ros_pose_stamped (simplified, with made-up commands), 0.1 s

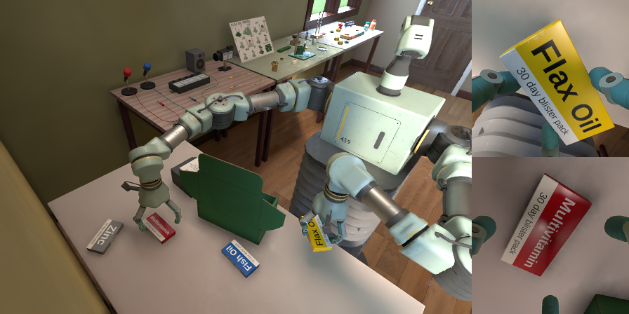R 657 -350 58, 0 0 -100, -100 -4 0, 104, tips 0 -60 146, 52 30 146, -52 30 146. L 363 56 115, 0 0 -100, 79 -61 0, 64, tips 0 46 146, 32 -18 146, -32 -18 146. Base. Camera 883 187 763, -56 -53 -64, -71 71 4
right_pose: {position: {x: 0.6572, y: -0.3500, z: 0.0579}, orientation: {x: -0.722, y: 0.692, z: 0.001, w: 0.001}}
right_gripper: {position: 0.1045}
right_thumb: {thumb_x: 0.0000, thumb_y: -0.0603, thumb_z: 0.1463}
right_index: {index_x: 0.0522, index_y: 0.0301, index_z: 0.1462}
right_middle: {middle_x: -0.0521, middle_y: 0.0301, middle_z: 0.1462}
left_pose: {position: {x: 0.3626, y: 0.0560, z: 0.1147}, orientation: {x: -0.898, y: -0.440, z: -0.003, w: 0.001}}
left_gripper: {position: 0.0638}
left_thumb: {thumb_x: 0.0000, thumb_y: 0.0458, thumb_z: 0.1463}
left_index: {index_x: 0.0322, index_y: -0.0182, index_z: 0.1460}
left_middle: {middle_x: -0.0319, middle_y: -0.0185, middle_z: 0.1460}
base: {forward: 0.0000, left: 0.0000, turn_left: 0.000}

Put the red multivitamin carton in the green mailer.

right_pose: {position: {x: 0.6572, y: -0.3500, z: 0.0578}, orientation: {x: -0.722, y: 0.692, z: 0.001, w: 0.001}}
right_gripper: {position: 0.1048}
right_thumb: {thumb_x: 0.0000, thumb_y: -0.0604, thumb_z: 0.1463}
right_index: {index_x: 0.0525, index_y: 0.0303, index_z: 0.1462}
right_middle: {middle_x: -0.0525, middle_y: 0.0303, middle_z: 0.1462}
left_pose: {position: {x: 0.3529, y: -0.0058, z: 0.1215}, orientation: {x: -0.847, y: -0.532, z: 0.002, w: 0.002}}
left_gripper: {position: 0.0490}
left_thumb: {thumb_x: 0.0000, thumb_y: 0.0341, thumb_z: 0.1445}
left_index: {index_x: 0.0248, index_y: -0.0095, index_z: 0.1432}
left_middle: {middle_x: -0.0246, middle_y: -0.0100, middle_z: 0.1438}
base: {forward: -0.0001, left: -0.0001, turn_left: 0.000}
